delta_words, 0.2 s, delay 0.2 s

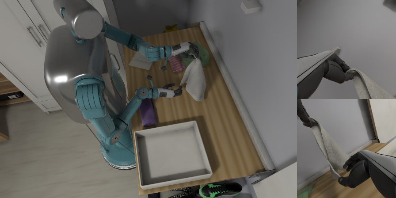R 64 978 707, 58 41 71, 79 -3 -62, 29, tips 15 25 124, 21 69 125, 4 69 125. L 165 773 748, 76 64 5, -63 76 -11, 0, tips 16 -37 125, 23 -51 126, 5 -48 125. Base. Camera 1915, -9 84 54, 99 11 0

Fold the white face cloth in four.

R right 18 down 13 away 24 tipaway 0t500499500i500500500m500501500 L right 0t501472488i496518492m500507496 B500500500
